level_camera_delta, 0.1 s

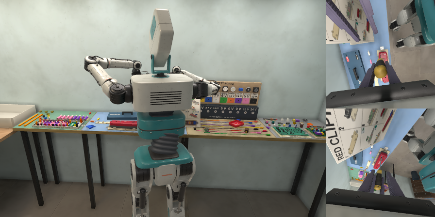R -67 458 1465, -66 73 -16, 24 0 -97, 44. L -182 484 1439, 0 100 0, -1 0 -100, 35. Base. Camera 712, 1 35 94, 100 -2 0

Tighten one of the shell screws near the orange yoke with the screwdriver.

R500500500500500500500 L500499498500462500466 B500500500
